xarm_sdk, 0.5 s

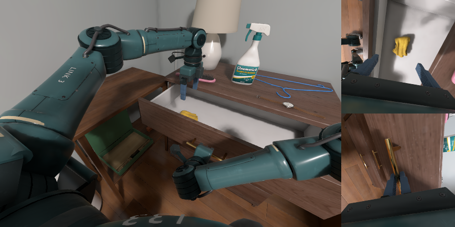R 435 63 740, 87 -6 -49, 48 -5 87, 12. L 599 215 881, 1 0 -100, 99 -11 1, 100. Base. Head 29 39. Camera 105 41 1175, 68 37 -63, 48 -88 0
right.set_servo_cartesian([434.7, 62.7, 740.2, 119.1, -0.6, 85.4])
right.set_gripper_position(90)
left.set_servo_cartesian([599.0, 214.7, 881.2, 179.6, 0.0, 83.8])
left.set_gripper_position(769)
base.move(0.0, 0.0, 0.0)
head.move(28.5, 39.0)

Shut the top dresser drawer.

right.set_servo_cartesian([427.3, 59.6, 737.4, 119.8, 0.2, 85.5])
right.set_gripper_position(0)
left.set_servo_cartesian([582.8, 215.9, 908.1, 179.8, -0.1, 83.8])
base.move(0.1, 0.0, 0.0)
